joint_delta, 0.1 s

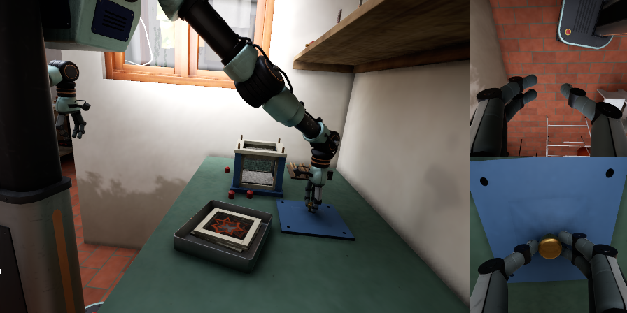R joints 15 44 32 49 -63 -51, 354 -656 52, 0 0 -100, 98 18 0, 27, tips 0 -22 146, 12 21 147, -12 22 147. L joints -27 8 136 6 -107 12, 264 257 204, 2 2 -100, -99 -11 -2, 32, tips 0 25 145, 12 -24 147, -12 -24 147. Torso joints 872. Base. Camera -464 -566 437, 93 23 -28, 26 -96 7

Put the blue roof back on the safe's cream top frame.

R501500500499500501483t500513495i500489496m500489496 L501500499500500500501t500500500i500500500m500500500 B500500500
